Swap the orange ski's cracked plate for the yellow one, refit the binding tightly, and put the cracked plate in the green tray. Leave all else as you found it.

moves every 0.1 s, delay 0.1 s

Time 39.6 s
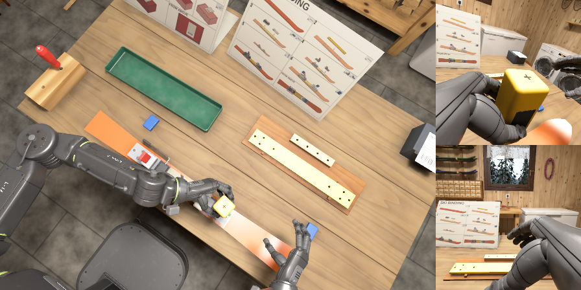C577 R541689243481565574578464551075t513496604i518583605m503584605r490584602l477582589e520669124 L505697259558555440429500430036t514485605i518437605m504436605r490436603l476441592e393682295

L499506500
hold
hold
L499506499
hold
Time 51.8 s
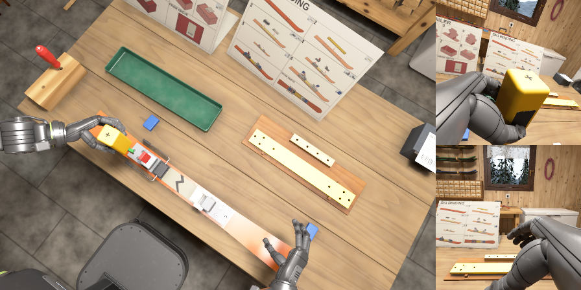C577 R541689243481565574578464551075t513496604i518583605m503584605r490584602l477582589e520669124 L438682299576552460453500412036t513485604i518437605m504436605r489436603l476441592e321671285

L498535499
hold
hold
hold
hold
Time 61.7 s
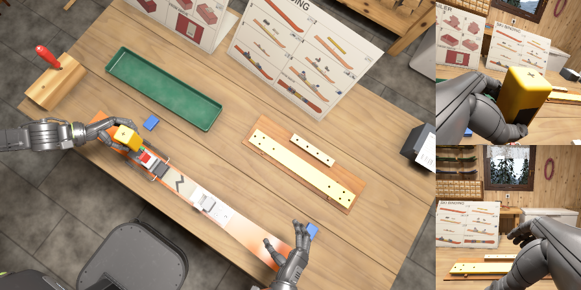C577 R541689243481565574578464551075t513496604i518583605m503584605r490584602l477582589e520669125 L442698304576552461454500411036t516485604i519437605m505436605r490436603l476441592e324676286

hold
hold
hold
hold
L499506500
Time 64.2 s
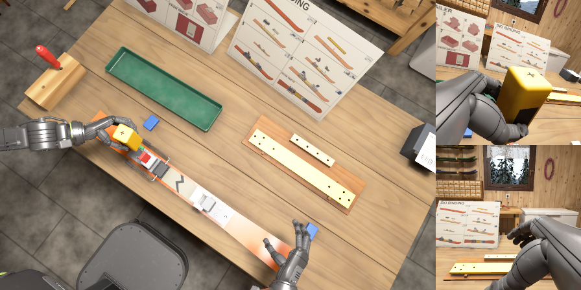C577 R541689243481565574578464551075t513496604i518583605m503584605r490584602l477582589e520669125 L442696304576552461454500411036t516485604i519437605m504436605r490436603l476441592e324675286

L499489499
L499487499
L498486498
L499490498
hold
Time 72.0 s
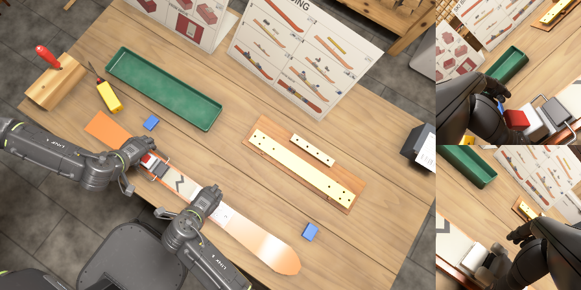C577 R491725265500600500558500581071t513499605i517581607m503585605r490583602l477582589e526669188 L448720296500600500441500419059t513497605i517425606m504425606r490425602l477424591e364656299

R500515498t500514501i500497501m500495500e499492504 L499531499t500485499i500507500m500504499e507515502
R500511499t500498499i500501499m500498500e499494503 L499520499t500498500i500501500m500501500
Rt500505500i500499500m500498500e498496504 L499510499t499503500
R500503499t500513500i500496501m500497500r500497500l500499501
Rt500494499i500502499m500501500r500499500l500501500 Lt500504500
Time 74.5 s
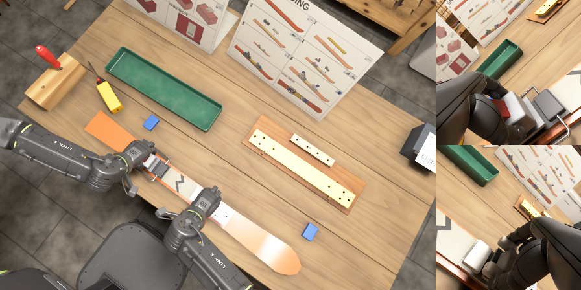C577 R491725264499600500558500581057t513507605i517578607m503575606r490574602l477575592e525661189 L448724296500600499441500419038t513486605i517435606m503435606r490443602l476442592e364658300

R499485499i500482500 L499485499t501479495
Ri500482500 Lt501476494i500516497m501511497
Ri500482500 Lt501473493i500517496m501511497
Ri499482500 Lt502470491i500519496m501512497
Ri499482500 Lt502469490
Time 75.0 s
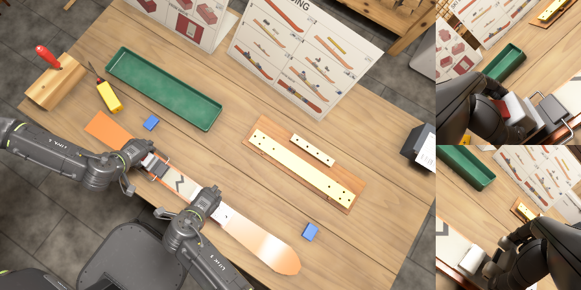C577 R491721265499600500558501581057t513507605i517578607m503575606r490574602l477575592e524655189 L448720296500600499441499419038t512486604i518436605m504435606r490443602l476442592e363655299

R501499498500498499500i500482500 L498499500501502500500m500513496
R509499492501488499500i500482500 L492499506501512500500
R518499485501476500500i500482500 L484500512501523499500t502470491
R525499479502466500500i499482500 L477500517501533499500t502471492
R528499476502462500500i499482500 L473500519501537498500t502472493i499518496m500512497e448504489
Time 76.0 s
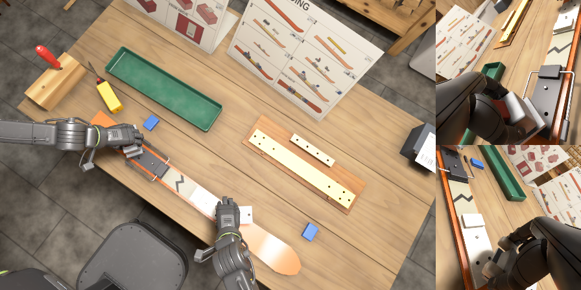C577 R508722251498600501486498599057t513507605i517578607m503575606r490574602l476575592e529658158 L433721308502600501402502480039t513486604i518436606m503435606r490443602l476442592e338658294

R530498478503461500500i500483500e500512482 L473500521502539498500
R530498477503461500500i499483500e500512488 L474499521502539497500t501474493i500516496
R529499477502461501500i499483500 L474500521501540497500
R529501477502460501500i499483500 L474501520501540498500
R527505478502462501500i500483500 L475504519501538498500t502473493i499517497m501512497
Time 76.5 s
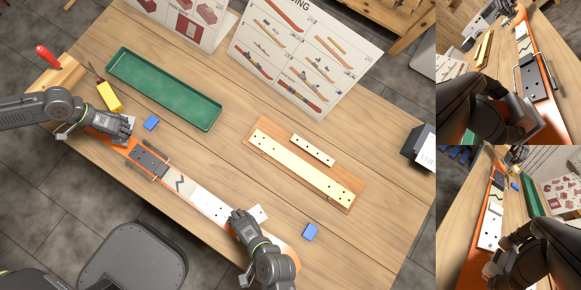C577 R520722242497600503437496578057t513507605i517578607m503575606r490574602l476575592e529663152 L423722317505600501406505533038t513486604i518436605m503435606r490443602l476442592e335664293

R520518483501471501500i500483500 L480517514501530499500t502472492i499517496
R512530488500482501500i500483500 L487529508501520499500e516512508
R505532494500491500500i500483500 L493531503
R502524497i500483500 L497524501
R500514498i500483500 L498514499t502473493
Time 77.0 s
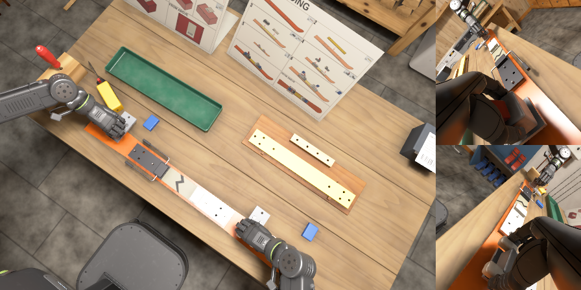C577 R526731238495600504419494558057t513507605i517578607m503575606r490574602l476575592e530668156 L418730321507600500419506558038t513486604i517436605m504435606r490443602l476442592e339668295

R499507498i500483500 L499507499
R499503499500500500500i499483500 L499503499
Ri499483500
Ri500483500
R499499499i500483500 Lt502474494i500516497m500511497
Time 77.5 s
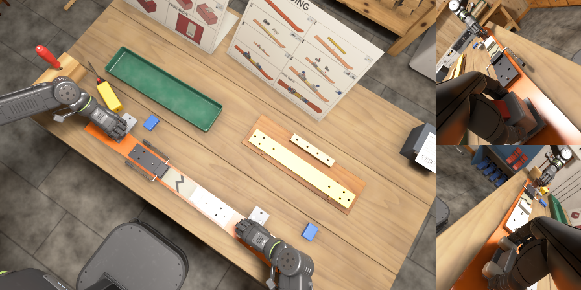C577 R526734238495600504418494558057t513507605i517578607m503575606r490574602l476575592e530669157 L418733321507600500419506558038t513487605i517436605m504436606r490443602l476442592e340670295

hold
hold
hold
R499500499t502532493i500490501m501488498 L499500499500501500500t501480496i499512498m500508498
Rt500511500i500496501m500496500 Lt500493499i500504499m500503499
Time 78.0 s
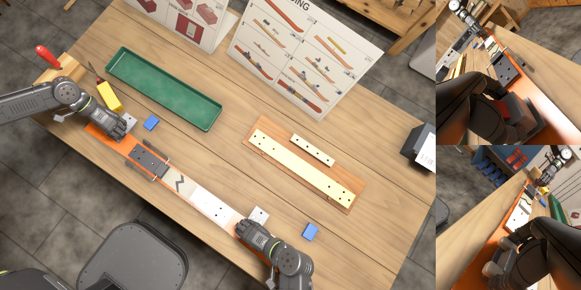C577 R526734238495600504419494558057t513507605i517578607m503575606r490574602l476575592e530669157 L418733321507600500419506558039t513487605i518436606m504436606r490443602l476442592e340670295

R499498499t500499500i500501500m500501500r500501500 L499498499t500501500i500499500m500499500r500499500l500499500
R499493499t500499500i500502500m500501500r500502500l500501499 L499493499t500501500i500499500m500499500r500498500l500498500
R500482499t500499500m500502500r500503500l500502499 L500476499t500502500i500498500m500498500r500497500l500497500
R497471501t500499500m500502500r500503500l500504499 L501458498t500502500i500498500m500498500r500497500l500497500
R486474510t500495499i500503499m500505500r500505500l500506498e500488506 L510449491t500505500i500495500m500495500r500493500l500493500e501481500
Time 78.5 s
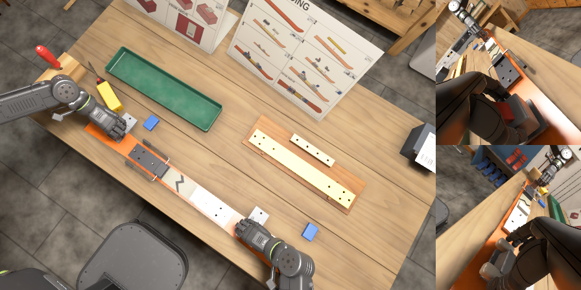C577 R526731238495600504419494558062t513504605i517579607m503578606r490576602l477576591e530669156 L418730321507600500419506559044t513490605i518434606m504434606r490441602l476440592e340669295

R473483520499500499500t500490499i500506499m500506500r500506500l500506498 L520453483500500501500t500508499i500492500m500492499r500488500l500485500
R463493528i500508498m500504500 L535468473500500502500t500505500i500494500m500494500r500488500
R459498532499500499500t500495500i500508498 L546483466500500503500t500502500m500497500r500491500
R456499533499500499500t500499500i500505498 L553494460t500499500e533490510
R456500533499500498500t500501500 L555498457500500502500e538490510
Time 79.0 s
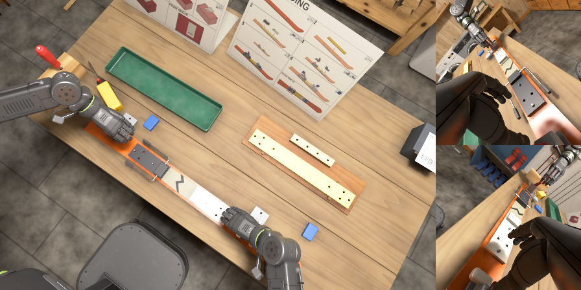C577 R513726248497600502418496558078t513494604i517587605m503583606r489583602l477582589e530665165 L431715311504600500419503559057t512496605i518426606m504426606r490427602l476424592e345662297

R456499532 L555499456500500502500m500500499e543488509
R456499532t500501500i500502499 L554500456500500502500
R456499532500501499500i500501499e492492540 L552507459500499502500
R457500532i501500500e490492541 L547515463
R460504530499500498500i501500499m500500499 L533530473500500501500
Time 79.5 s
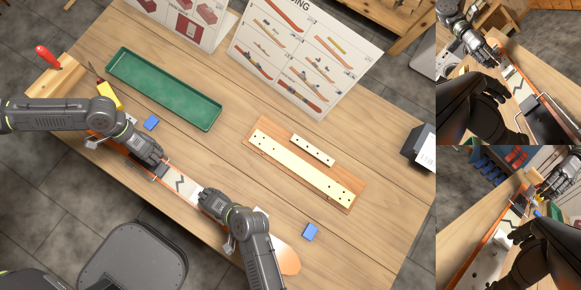C577 R495726262499600501419499558075t513496604i517583606m503583606r489583602l477582589e528662180 L453717294500600500419500558057t512495604i518426606m504426605r490426602l476424592e363658300

R465508526i500499499 L519540484
R476508517500500499500i500500499 L507535493
Ri500502499
R495501502i500503498
Ri500503498
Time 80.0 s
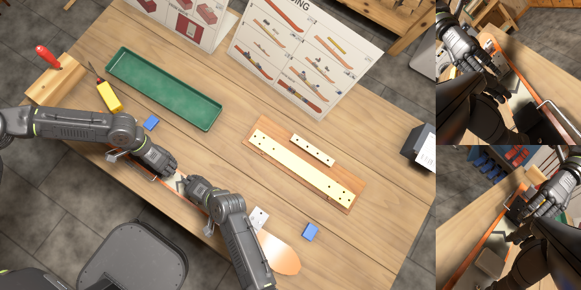C577 R486728269500600500419500558073t513496604i517579607m503583605r489583602l477582589e525662190 L457728290500600500419500559057t512495604i518426606m504426605r490426602l476424592e369663300

Ri500503498
Ri500504498
Rt500506500i500503498m500494500r500494500l500495502 L499500499t500495500i500504500m500505500r500505500l501505500
R499501499t500512500i500498498m500488500r500488500l500490503 L499501498500499499500
R499502499t500512500i500497498m500487500r500487500l500488502 L499503498t500495500i500504500m500505500l500504500
R499503499t500512500m500488500r500489500l500495500 L499504498t500495500i500504500m500505500r500505500l500504500
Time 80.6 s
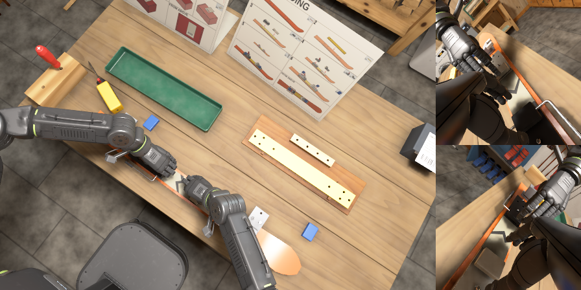C577 R486728269500600500419500558060t513504605i517577607m503575605r490574602l477574592e525662190 L457728290500600500419500558049t513491604i518430606m504430605r490430602l477430592e369663300

R499508499t500505500i501494499m500495500r500495500l500499499 L499509498t500496500i500504500e502502500
R500516499t500504500i500489500m500496500r500496500l500498499 L499516498i500502500m500501500
R500520499t500503500i500498500m500499500l500497500 L499520498t501485498i500508499m500504500
R500518499t501517497i500494500m500495499 L500518499t500498500i500502500m500501500
R499511499t500502500i500497500m500499500 L500512499t501488498i500508499m500504499
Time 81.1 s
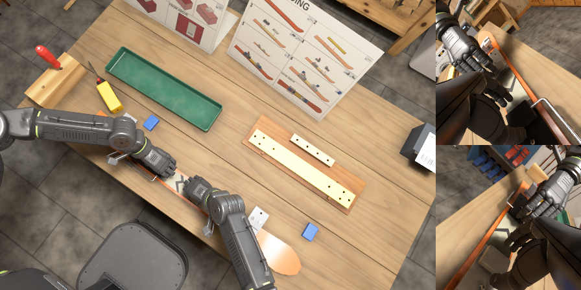C577 R486733269500600500419500558043t513512605i517568605m503566605r490566602l477568591e525664190 L457733290501600500419500558038t513485604i518434605m504434605r490435602l477433592e370665300

Rt500509499i500491500m500497500 Lt500506501i500498500m500499500
Rt499493501i500498500m500501501 L499502499t500507500
Lt499508501
Rt500493501 Lt500508500
Rt500494500 Lt500507501
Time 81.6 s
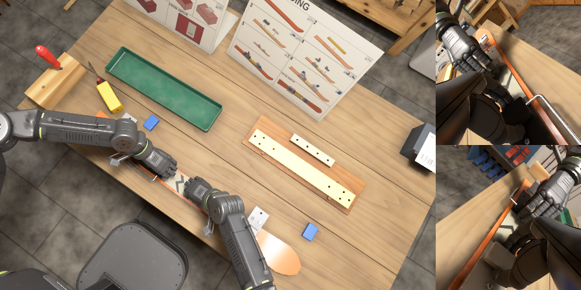C577 R486735269500600500419500558035t512516604i517564605m503564605r490565602l477567592e525666191 L457735290501600500419500558036t513484604i518436605m504435605r490435602l477433592e370666300

Rt500501500i500497500m500497500r500497500l500497500 Lt500501501i500502500m500502500r500503500l500501500
Rt500505500i500495500m500495500r500495500l500495500 Lt500497500i500504500m500504500r500505500l500507500
Rt500505500i500495500m500495500r500495500l500495500 Lt500496500i500504500m500504500r500505500l500509500
Rt500505500i500495500m500495500r500495500l500495500 Lt500496500i500504500m500504500r500506500l500504500
Rt500505500i500495500m500495500r500495500l500495500 Lt500496500i500504500m499504500r500505500l500504500
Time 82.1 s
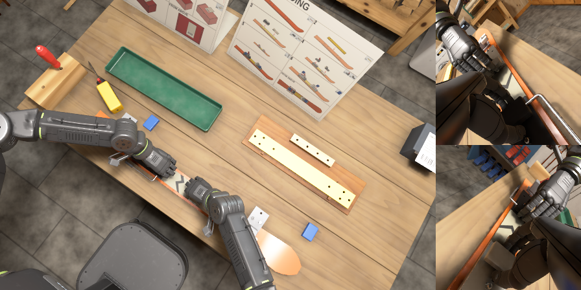C577 R486735269500600500419500558031t512516605i517560605m503560605r490561602l477562592e525666191 L457735290500600501419500558033t513484604i518439605m504439605r490439602l477440592e370666300

Rt500505500i500498500 Lt500496500i500504500m499504500l500502500
R500501499t500506500i500500499m500500499 Lt500495500i500499500m500499500r500501500
Rt501505499i500496499m500498499r500496500l500496500 Lm500499500
Rt501515496i500490498m501495498r500494500l500494500 Lt500494500
Rt502524492i500485496m501491497r500497499l500495500 Lt500493500
Rt503527490i499485495m501491497r500496499 Lt500493499i500503500m500502500r500502499
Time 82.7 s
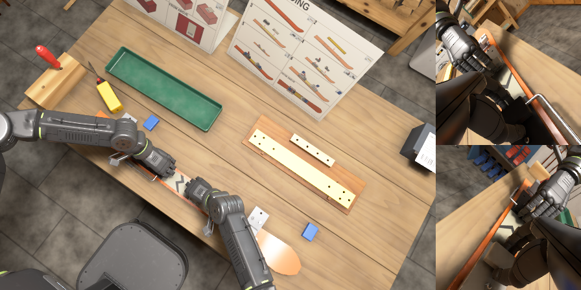C577 R486735269500600500419500558025t513519604i518557605m503558605r489555603l477554592e525666191 L457735290500600501419500558032t513484605i518439605m503439605r489442603l477442592e370666300

Rt502527491i499485495m500491497r501496499 Lt501483496i500508499m500505499r500503499
Rt502525491r501498499 Lt502473492i500513497m500507498r500504499l500501500
Rt502524492r501498500 Lt502474491i499513496m500507497r500504499
Rt502522493i500487496r500499500 Lt502474491i499514496m501508498l500503500
Rt501519495i500489497m500492498 Li499515496r501504499
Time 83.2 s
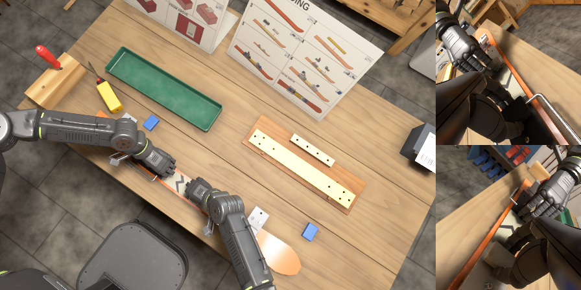C577 R486735269500600500419500558024t513520604i518557605m503557605r489553602l477553592e525666191 L457735290500600501419500558025t513479604i517442605m503441605r489445602l477444592e370666300

Rt501516496i499490498m500493499 Lm500509498
R500499499t501514496i499491498m500494498 L500500498
R500496499t501513497i499492498m500495498 L500497498t502476492i500514496m500508497r500501500
R500492499t501511498m500496499 L500493499t502478493i500512497
R499487499m500495499e500492499 L500488499t501481494i500511497m501507498
R499484499t500514497i500491498e499489501 L499484498t501482495i499510497m500506498
R499484499t500512497i500493498 L499484498t501483495m500505498
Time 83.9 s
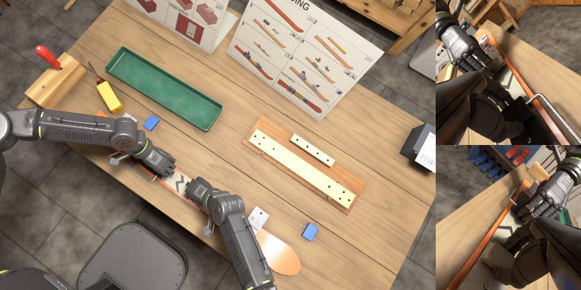C577 R486733269500600500419500558025t513519605i517557605m503557606r489552602l477553592e525664190 L457734290501600500419500558025t513479604i518442605m504442605r489446602l477445592e369665300

R500489499t500509498i500494499m500496499 L499488498t501484496i499509498
R500494499t500510498 Li500508498
Rt500512497i500493498 Lt501482495i500509498
Rt501515496i500492497m500495498 Lt501481494i500510497
Ri499492498 Lm500506498
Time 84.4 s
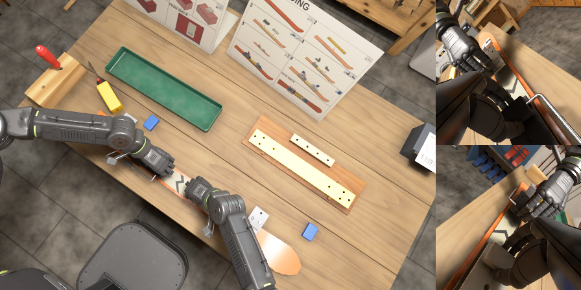C577 R486730269500600500419500558026t512518605i518557606m503557606r489552602l477553592e525662190 L457730290501600500419501558025t513479605i518442605m503441605r489446602l477445592e369664300

Rt501516496 Li500511497
R507500505t501520494i499489497m500494498 L508500507t501479493i500512497m500507498
R520501517500500501500i500488497r500499500 L523500521500500501500t501478493e529506499
R532503527499500501500 L537502534500500502500i499513497e546511497
R538507532499501501500t501519495 L545503541500500503500e557514493
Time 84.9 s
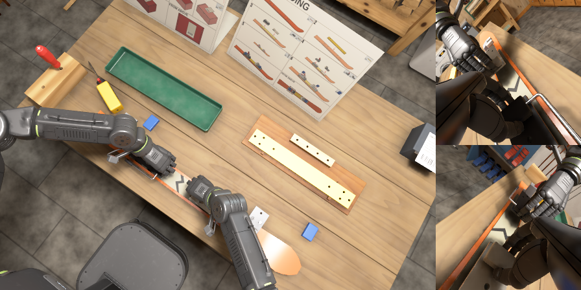C577 R488730271500600500419500558025t513519604i518557605m503557605r489552602l477553592e525663191 L459730292500600500419500558025t513479604i518442605m503441605r489446602l477445592e371665300

R534514527 L540511537t501479493i499512497
R522523518t501517496i499490497m501494498r501498499 L528522525501500501500
R510526509t501514497i499492498 L515528513t501481494i499511497
R503524503t500513497m500495498r501499500 L505525504t501482494
R500517500t500512498i500493498m500496499r500501500 L501518501t501482495m501506498
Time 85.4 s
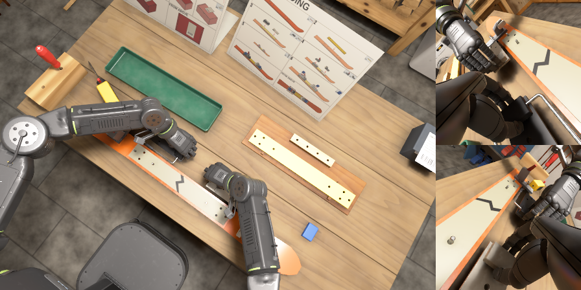C577 R500738281498600499419499559025t513519605i518556606m504557605r490552602l477553592e521672199 L474737305497600499419498558025t513479604i517442605m503441605r489446602l477445592e391674297

R500510499500500500500t500511498 L500510500t501483495i500510497
R499505499 L500506499501500500500
hold
Ri499494499 Lt501481494i500511497
Lt501480494m500507498
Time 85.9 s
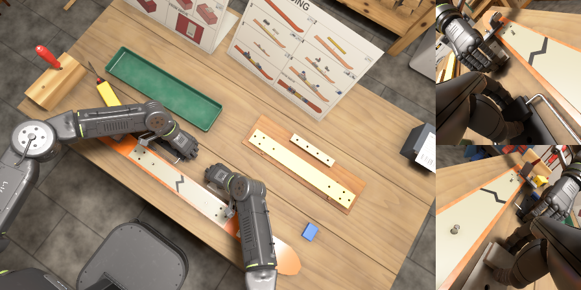C577 R501741281498600499419499559026t512518605i518556605m503557606r489553602l477553592e521674199 L474741305498600500419498558025t513479604i518442605m504441605r489446602l477445592e391676296

hold
Lt501479493i499512497
Rt501511498i500494498
Rt501510498m500496499
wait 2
Rt502513497i500493498
Rt502514497m500495498 Lt501480494
Ri499492498
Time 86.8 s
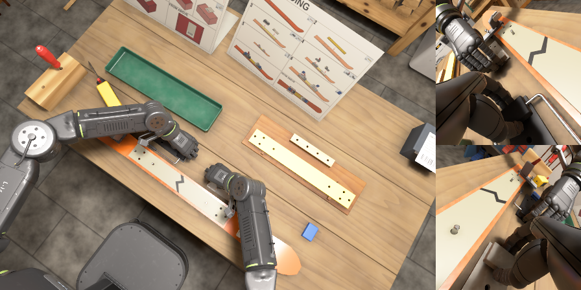C577 R501741281498600499419499559025t512519605i518557605m503557606r489553602l477553592e520674200 L474741305498600500419498558025t513479604i518442605m504441605r489446602l477445592e391676296

Rt502516496i499491498m500494498r500499500
hold
Rt501512498i500493499m500496499 Lt501486496i500509498m500505499
R499500499t500504499i500498499m500499499r501500500 L499500499t500495499i500503500m500502500
Rt500499500i500500499m500501500r500501500l500501500 Lt500501500i500499500m500499500r500499500l500499500
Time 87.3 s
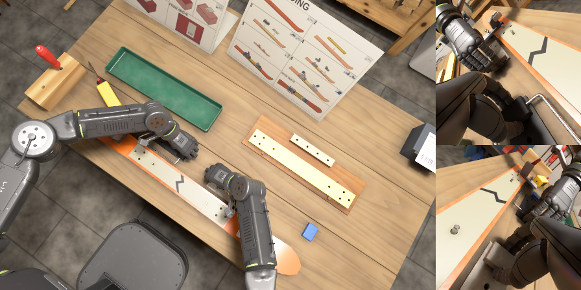C577 R501741281498600499419499559026t513519605i518557606m503558606r489552602l477553592e520674200 L474741305498600500419498558026t513479604i518441605m504441605r489446602l477445592e391676296

R499498499t500498500i500501500m500501500r500502500l500502500 L499498499t500501500i500499500m500499500r500498500l500498500
R499494499t500498500i500502500m500502500r500503500l500503500 L499494499t500501500i500498500m500498500r500497500l500497500
R499486499t500498500i500502500m500503500r500504500l500503500 L499486499t500502500i500498500m500497500r500497500l500497500
R499477498500501500500t500495500i500506500m500506500r500508500l500507500e502486498 L498477499500498500500t500507500i500494500m500494500r500492500l500493500e497486502
R499472494501508500500t500491500i500511500m500510500r500511500l499516500e507479490 L492472499500491500500t500511500i500489500m500490500r500486500l500485500e485477505
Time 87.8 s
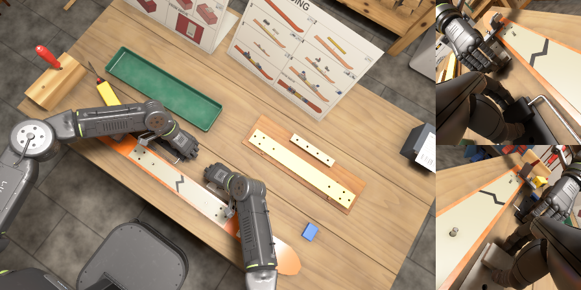C577 R500739281498600499419499559031t513516605i518560605m503561606r489556602l477556592e521674199 L474739305498600501419498558031t513482605i518439606m504438605r489443602l477442592e391675297

R500473489500517500500t500487500i500515500m500514500r500516500l499517500 L485473498500483500500t500515500i500485500m500486500r500484500l499482499
R501481484500526499500t500484500i500517500m500516500r500520500l501517498 L478481497501474500500t500516500i500483500m500483500r500482500l500482497
R502489481500532499500i500513500m500513500r500516500l502511497 L474489496500469500500t500512500i500489500m500488500r500487500l500489496
R502495480500535500500r500510500l501509497 L472495496500466499500m500494500r500491500e466465502
R502498479500535500500e504467479 L471498496500465499500e473462498
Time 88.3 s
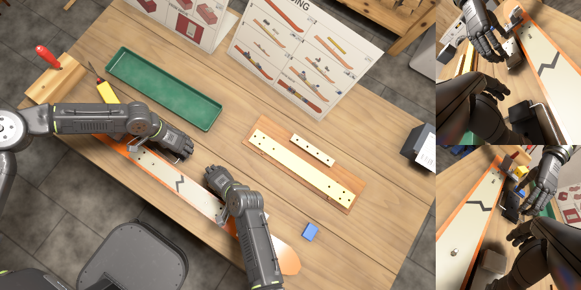C577 R501731276500600499440501580070t513498605i518581606m503580606r489580602l477579590e525663191 L468731305497600501405497532071t513502605i518418606m503418606r489420602l477420590e380664299

R502498479500536500500e500467484 L471499496500464499500e479461496
R501499478500535500500e500474486 L471499496499464499500e483465494
R500499479500535500500e503489483 L471499495499465499500e480479496
R500499479500535501500e507508479 L471500494499465499500e472500500
R501499480501536500500e509517480 L472499495500464499500e468517502
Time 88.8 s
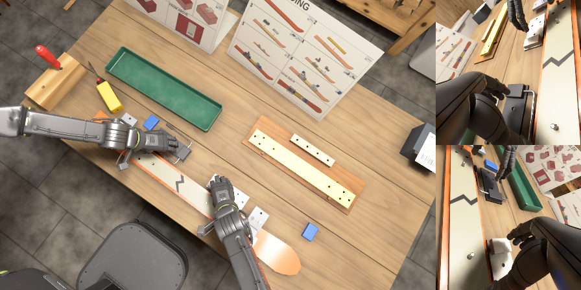C577 R502731267499600499489501599073t513496605i518582606m503582606r489582602l477583588e526652181 L455731303498600499402498479073t513503605i518418606m503418606r489417602l477420590e368649298

R502498481501537499500 L473499497501463499500e471521503
R503498481501537499500 L473498498501463499500
R503498481501536499500 L473498498501463499500
R503499480501536499500 L472499498501464499500
R502499481500534499500 L474499497501466499500
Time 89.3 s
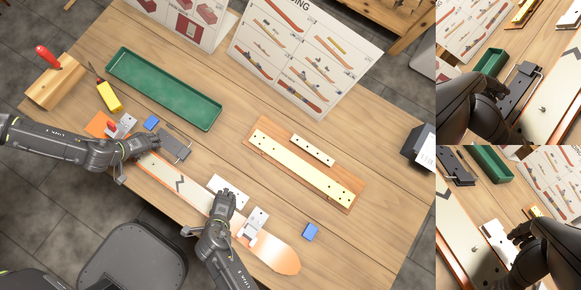C577 R503731260500600500534500594073t513496605i518582606m503582606r489582602l477583588e528657176 L445731303500600500422499437073t513503605i518418606m504418606r489417602l477420590e359655299

R501499486500525499500 L480500498501475499500
hold
hold
L499500499
hold
